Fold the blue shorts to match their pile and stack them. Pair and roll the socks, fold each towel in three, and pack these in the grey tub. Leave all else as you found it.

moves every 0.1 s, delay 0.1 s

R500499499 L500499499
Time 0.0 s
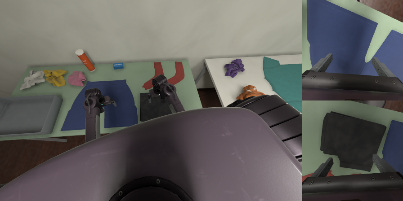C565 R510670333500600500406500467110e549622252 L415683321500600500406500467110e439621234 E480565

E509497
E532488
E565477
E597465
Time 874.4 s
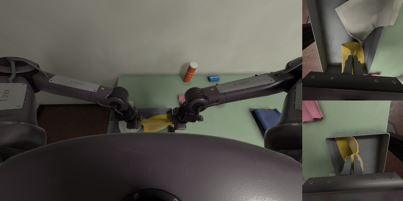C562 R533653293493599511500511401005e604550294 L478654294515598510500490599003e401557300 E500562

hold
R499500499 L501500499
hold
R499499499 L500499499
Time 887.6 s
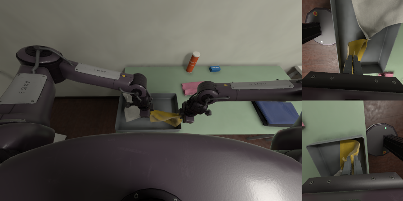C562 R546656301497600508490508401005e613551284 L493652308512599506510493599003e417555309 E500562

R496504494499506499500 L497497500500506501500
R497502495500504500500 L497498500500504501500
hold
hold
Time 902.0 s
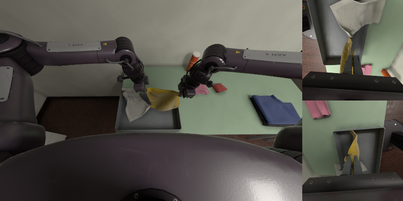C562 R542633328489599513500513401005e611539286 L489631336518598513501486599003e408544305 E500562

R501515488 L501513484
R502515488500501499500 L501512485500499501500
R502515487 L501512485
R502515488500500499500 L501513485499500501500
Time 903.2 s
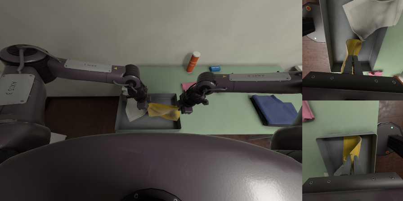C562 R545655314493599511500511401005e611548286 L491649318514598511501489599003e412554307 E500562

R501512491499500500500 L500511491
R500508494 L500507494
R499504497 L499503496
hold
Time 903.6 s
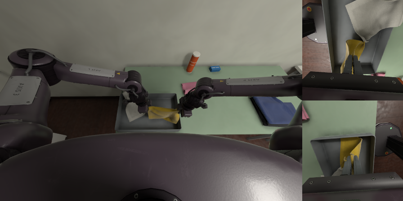C562 R545659312493599510500510401005e611551286 L491653316514598511501489599003e413556307 E500562

hold
hold
hold
L500500499500499500500
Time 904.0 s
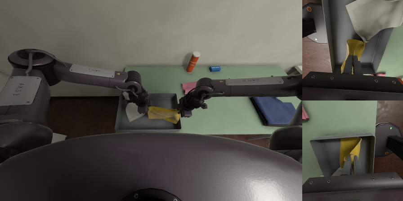C562 R545659312493599510500510401005e611551286 L491653316514598511501489599003e413556307 E500562

hold
L499499499500500500500
hold
hold
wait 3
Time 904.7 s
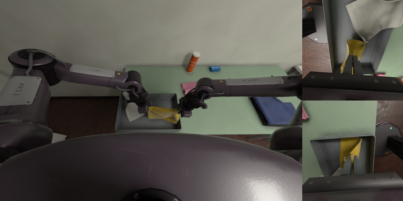C562 R545659312493599510500510401005e611551286 L491653316514598511500489599003e413556307 E500562

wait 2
R499499498 L499500498
R499502496 L500503496
R499506494 L500506493
R499509492500500499500 L499509490500500501500
R499511490 L499512488499500501500
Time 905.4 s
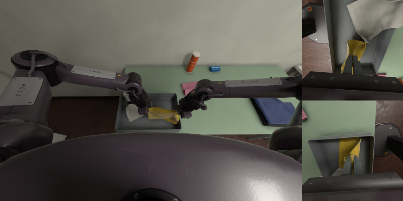C562 R545662310493599510500510400005e611552287 L491656313513599510500489599003e413558307 E500562

R499513488 L499513487499499501500
R500513488500500499500 L500512487
R500513488e501514497 L500512486499500501500
R499512489500501499500 L499512487499500501500
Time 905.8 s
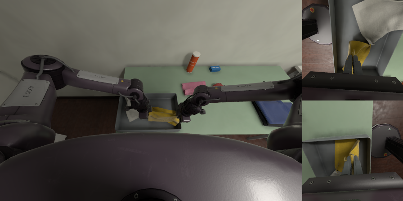C562 R545668305494599509500509400005e610557286 L491662308512599509500491600003e416562307 E500562

R500512488 L499512487e506506500
R499512488 L499512487500500501500
R499513488500500500500 L500512487
R500513488499500499500 L499512487499499501500
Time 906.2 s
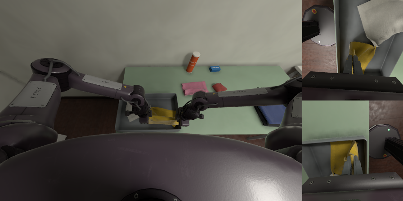C562 R545674300495599509499509400005e610561286 L491667303510599508500492600003e418565307 E500562

R500513488 L500511487
R499513488e499512497 L500510487
R499513488e501515493 L500511486
R500512488500500499500e500512496 L500510486499500500500
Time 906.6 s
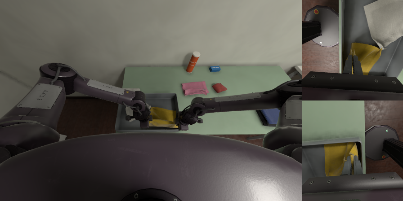C562 R545680296496600508499508400005e610566285 L491672297510599507499493600003e419569306 E500562

R500509490e498508499 L500508489499500501500
R499506494 L500505493
R499503496 L499502496
hold
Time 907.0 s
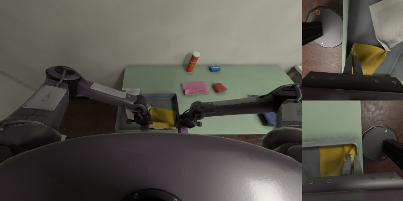C562 R545683293497600508499508400005e609568284 L491675294509599507500493600003e421572306 E500562

hold
hold
hold
hold
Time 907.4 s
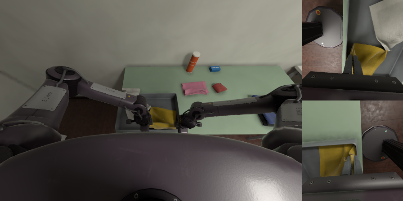C562 R545683293497600508499508400005e609568284 L491675294509599506500494600003e421571306 E500562

hold
hold
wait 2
R497499498 L497500497
R495499496 L495500494501501500500
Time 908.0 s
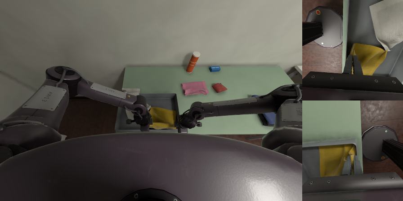C562 R545683293497600508499508400005e609568284 L491675294509599507500494600003e420571306 E500562

R492498495500501500500 L492499491
R491497494 L490499490502501500500
R490497494501501500500 L490500490502501499500
R490498494501501500500 L490500489502501499500
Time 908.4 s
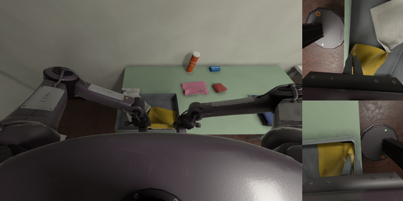C562 R542682291497600508498508400005e607570286 L488675291509599508501491600003e417572305 E500562

R490498493501501500500 L490500489502501500500
R491497493 L490499490502501500500
R491497494500501500500 L491499490502502500500e494497499
R490498494500502500500 L490500490e495497499
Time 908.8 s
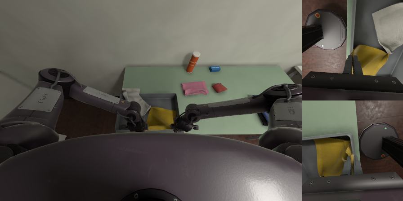C562 R538681288497600509497509400005e605572287 L484675287510599511503489599003e414571304 E500562

R490498494501502500500 L490500490501501500500
R491497494 L490500490502501500500
R493498495501501500500 L493499492502501500500
R495499496 L495500494501501500500
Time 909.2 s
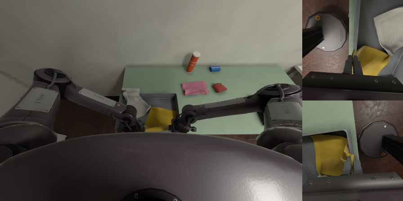C562 R534680286497599510495510401005e603574289 L480675283510599513505487599003e412571303 E500562

L497500496
R499499499
hold
hold
hold
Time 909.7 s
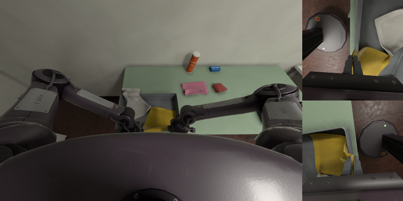C562 R533680286497599510495510401005e602574289 L479675282510599513506486599003e411571303 E500562

hold
hold
L501500499
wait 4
R501499498500502500500 L502498502500502500500
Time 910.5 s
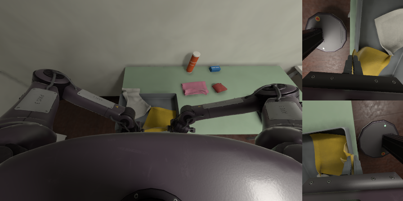C562 R533680286497599510495510401005e602574289 L479675282510599513506486599003e411571303 E500562

R503498498500503500500 L504497505500503500500
R506497498500504500500 L507497508499504500500
R507496498500506500500 L509496510499505500500
R507496498500506500500 L509495511499506499500
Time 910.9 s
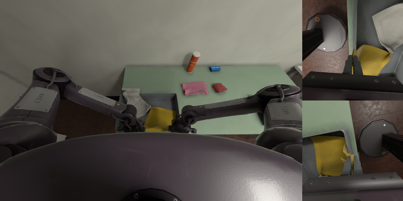C562 R536679285497599510488509401005e604573287 L482674285510599511511488599003e413570304 E500562

R506495498500505500500 L508494511499506499500
R505494499500505500500 L507494511499505500500
R505494499500505500500 L507493511499504500500
R505494499500504499500e503495500 L507493511499504500500
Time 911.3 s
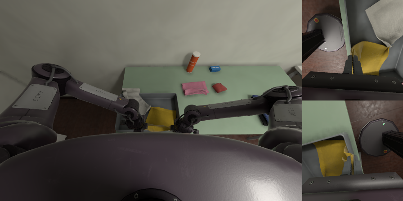C562 R538677285498600510481509402005e607572285 L486671291512599508519489598003e414567306 E500562

R505494499500503499500e502494501 L506493510499503500500
R504493499500503500500 L505493510500502500500
R504493499 L504492510500502500500
R503492499500501500500 L504492510
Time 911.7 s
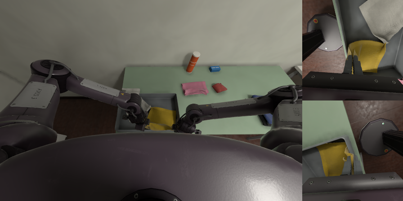C562 R540675285499600509478509403005e609570284 L488669296512599507522490597003e416564307 E500562

R503492500 L504491510499501500500e503492503
R503491504 L503490510e502491503
R502490508499501500500 L502490510499500500500e501492502
R501489510 L501490509e500491502
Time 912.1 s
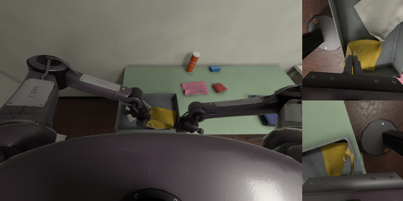C562 R542671287499600509477508403005e610567284 L490665301512599505523492597003e417561308 E500562

R501489512 L501489509
R502489512499500500500 L501489509
R502488512 L502489510499500500500
R502489511 L502489510
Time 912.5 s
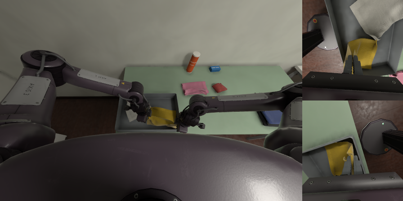C562 R543666293499600507477507403005e611564284 L491660305512599504523493597003e417557308 E500562

R502490510 L502489510
R502490510 L501490510
R501490511499500500500 L502490510499500500500
R502490511 L502490510
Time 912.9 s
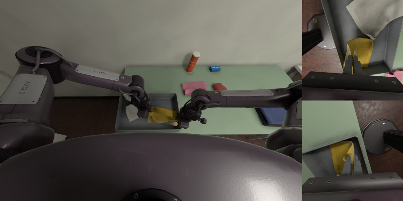C562 R544662298499600507477506403005e612561284 L492656310512599504523494597003e417555309 E500562

R502490510 L502491510
R501492508 L501493508
R501495505 L501495504
L500497502
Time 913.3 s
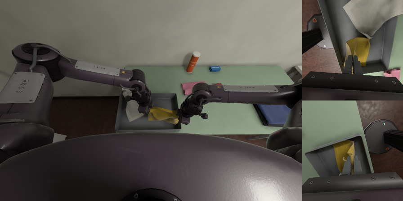C562 R545659302499600506477506403005e612559284 L493653314512599503523494597003e417553309 E500562

hold
L499499499
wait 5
R498499500
hold
R499499499
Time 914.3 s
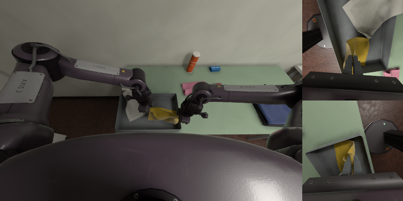C562 R545659302499600506477506403005e612559284 L493652314512599503523494597003e417553309 E500562

hold
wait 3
R499501499499500501500 L497499499499500500500
R497502500 L496499499
R496502500500499500500 L494499499500499499500
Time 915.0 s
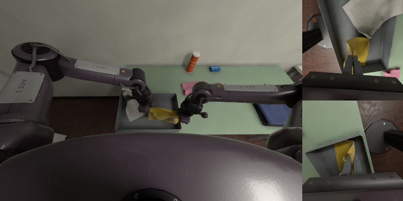C562 R545659302498600506478505403005e612559284 L493652314512599502523495597003e417553309 E500562

R495502500 L492499499500498499500
R495503500500499500500 L491499499
R495503500500499500500e496499506 L492499499499499499500
R496503499500498500500 L493499499499498499500
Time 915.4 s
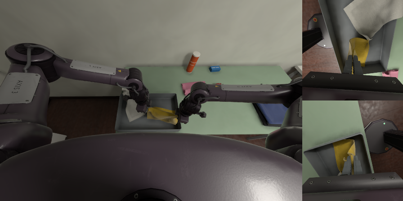C562 R543660303498600506479505402005e610560286 L490652314513599502520495598003e413553307 E500562

R496503500 L493499499500498499500
R497502500500499501500 L494499499500499499500
R498501499 L495499499
hold
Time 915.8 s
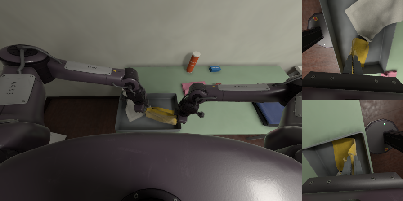C562 R542662303497600506482505402005e610560286 L487652314514599502518495598003e410553306 E500562

R499500499
L500499499
hold
hold
